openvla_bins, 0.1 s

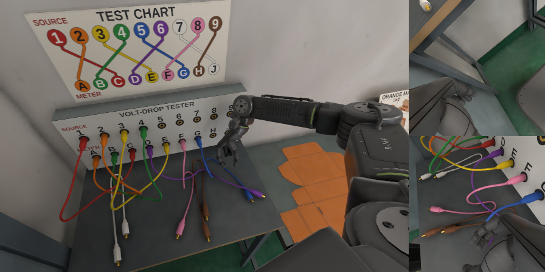R 85 95 656, 19 98 2, -75 14 65, 30, tips 12 18 104, 20 60 105, 6 60 105, -8 34 55, -18 33 50. L -232 614 496, 9 88 46, 37 40 -84, 81, tips 13 10 103, 18 -89 104, 3 -90 105, -11 -90 102, -24 -88 86. Base. Head -26 47. Camera 1574, 0 -68 -73

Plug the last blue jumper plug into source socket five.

135 134 126 129 105 120 94 128 128 128 128 128 128 128 128 128 128 128 128 128 128 128 128 128 128 128 128 128 255 128 128 128 128 128 128 128 128 128 128 128 128 128 128 128 128 128 128 128 128
